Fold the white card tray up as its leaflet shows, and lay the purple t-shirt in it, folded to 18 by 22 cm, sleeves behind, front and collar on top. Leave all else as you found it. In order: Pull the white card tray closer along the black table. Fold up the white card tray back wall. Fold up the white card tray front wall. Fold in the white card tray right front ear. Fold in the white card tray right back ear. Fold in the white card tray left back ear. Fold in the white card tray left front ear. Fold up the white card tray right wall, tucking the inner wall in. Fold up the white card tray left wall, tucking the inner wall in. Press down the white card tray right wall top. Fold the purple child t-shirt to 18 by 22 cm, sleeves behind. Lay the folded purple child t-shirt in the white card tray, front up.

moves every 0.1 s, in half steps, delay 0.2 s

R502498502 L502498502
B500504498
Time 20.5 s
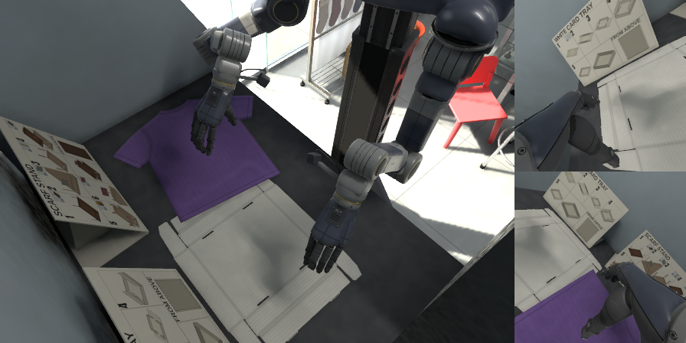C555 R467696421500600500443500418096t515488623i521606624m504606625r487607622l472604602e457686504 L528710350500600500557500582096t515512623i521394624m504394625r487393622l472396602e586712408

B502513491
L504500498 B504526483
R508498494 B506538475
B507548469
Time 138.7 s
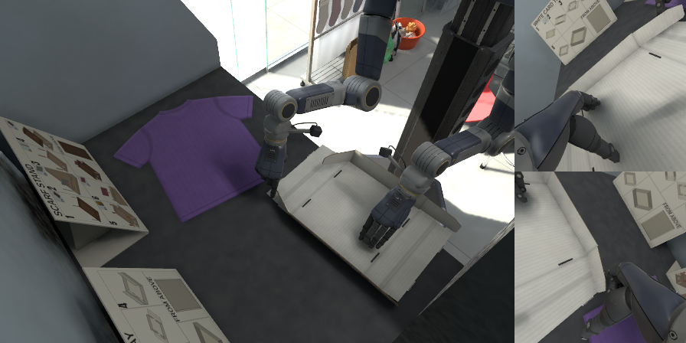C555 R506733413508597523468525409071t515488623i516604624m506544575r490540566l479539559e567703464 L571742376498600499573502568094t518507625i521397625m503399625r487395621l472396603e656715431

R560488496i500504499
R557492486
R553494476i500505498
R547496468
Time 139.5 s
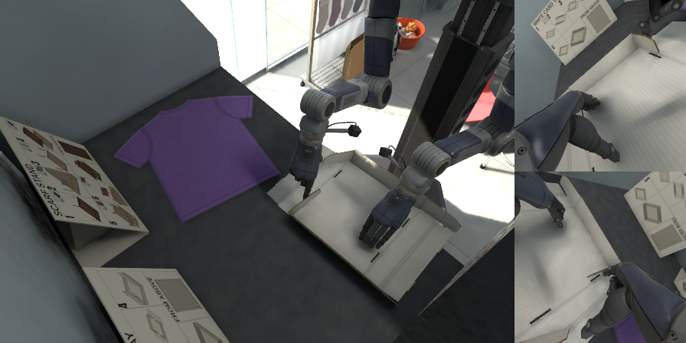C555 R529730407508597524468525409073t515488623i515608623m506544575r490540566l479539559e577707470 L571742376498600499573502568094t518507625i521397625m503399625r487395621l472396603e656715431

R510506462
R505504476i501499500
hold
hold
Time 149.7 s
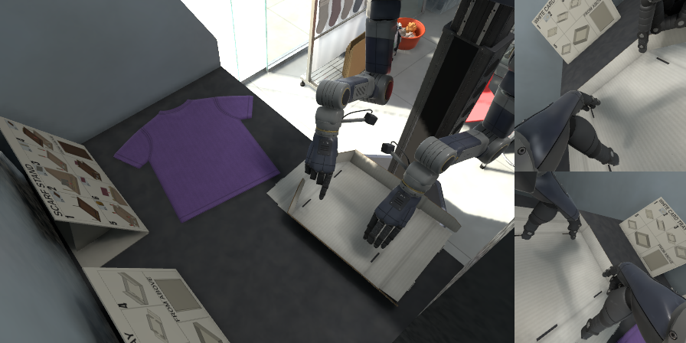C555 R537724404501600504478504402072t515488623i515606624m506544575r490540566l479539559e581711479 L572733372503600503573496569096t515510623i521397625m504396625r487395621l472396603e648716425

R523524485498486500500 L506482454504504496500
R523526485498488500500 L506482454504504494500
R521528485496488502500 L504482456504506494500
R523528485496488500500 L504482456504506496500
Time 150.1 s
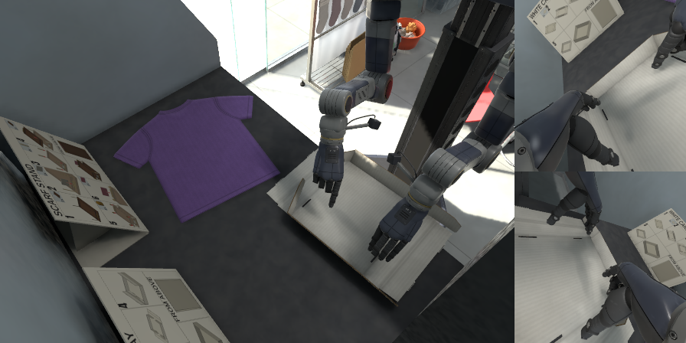C555 R542729400500600502489502401072t515488623i515606624m506544575r490540566l479539559e582712481 L573729362507599507575490566096t515511623i521397625m504396625r487395621l472396603e640715417

R521526485498488500500 L504484458504504496500
R514516491498492500500 L503490474
hold
L500498502500500500500
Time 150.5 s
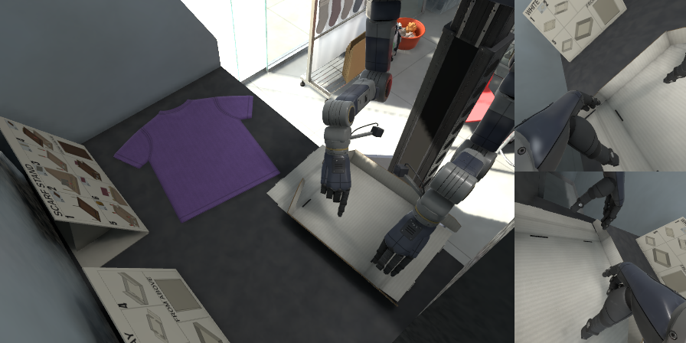C555 R547735396500600500498500400072t515488623i515606624m506544575r490540566l479539559e582713483 L574725352512599510577485562096t515511623i521397625m504396625r487395621l472396603e633713408

L500498504
hold
hold
R500498502
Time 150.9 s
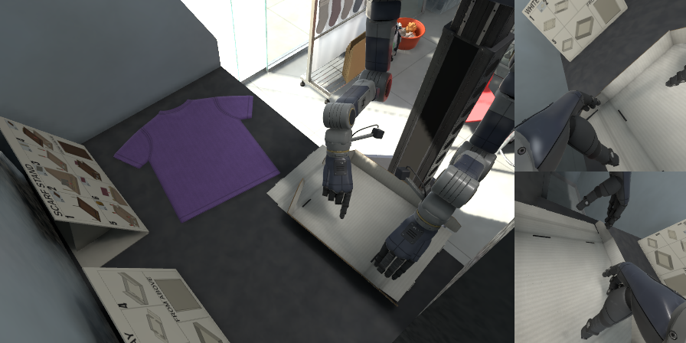C555 R547736396500600499500499400072t515488623i515606624m506544575r490540566l479539559e582713483 L574725351512599510577484562096t515511623i521397625m504396625r487395621l472396603e633713407

R500498504
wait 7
Li499498499m500509500r500504501l500501500
Lt500501500i497498499m500532492r500525499l501513505
Li495497499m501552471r502557478l504543503
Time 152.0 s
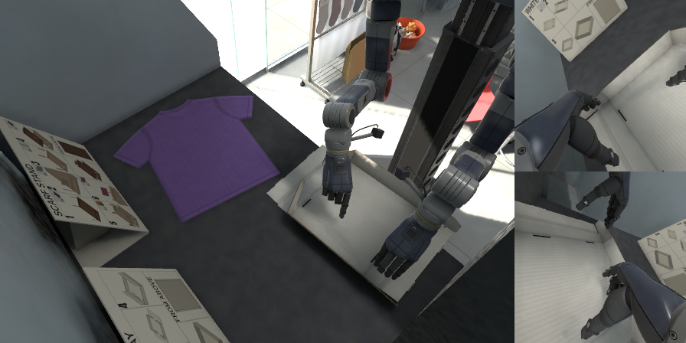C555 R547735396500600499500499400072t515488623i515606624m506544575r490540566l479539559e582713483 L574725351512599510577484562096t515511623i521397625m504396625r487395621l472396603e633713407

Lt500501500i495496498m502546457r503557452l507560480
Lm502524464r500533451l505546455
Ll502517459
Lm500502493r501500493l500501480
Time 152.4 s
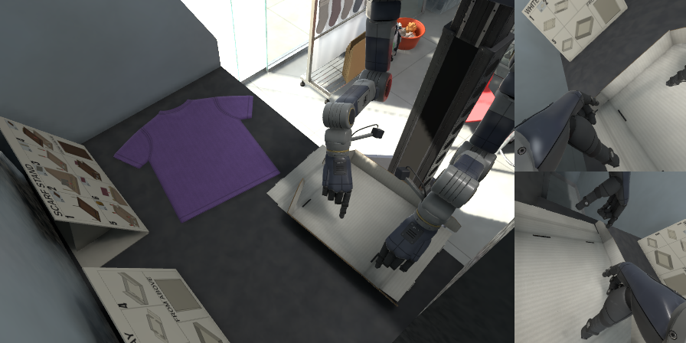C555 R547735396500600499500499400072t515488623i515606624m506544575r490540566l479539559e582713483 L574725351512599510577484562074t515512623i516395624m505450597r489453597l477443603e633713407

Lm500500495r501500498l500499493
Lm500500496r501500498l501500496
Lr500499497
hold
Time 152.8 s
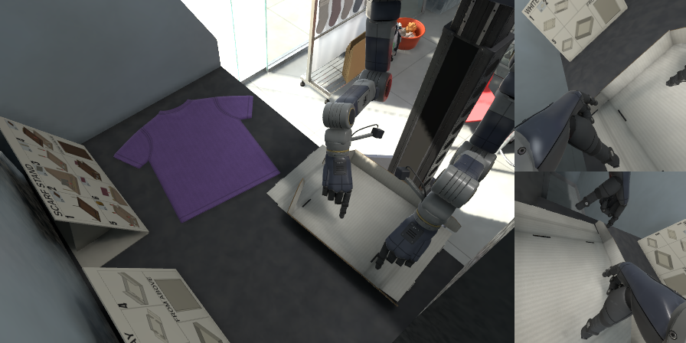C555 R547735396500600499500499400072t515488623i515606624m506544575r490540566l479539559e582713483 L574725351512599510577484562072t515512623i515394623m506456577r490461570l478461562e633713407

L500498498500500498500
R502502502 L499496478502502496500r500500499
R502508500 L498496460504504494500
R502510500 L498494452506504494500
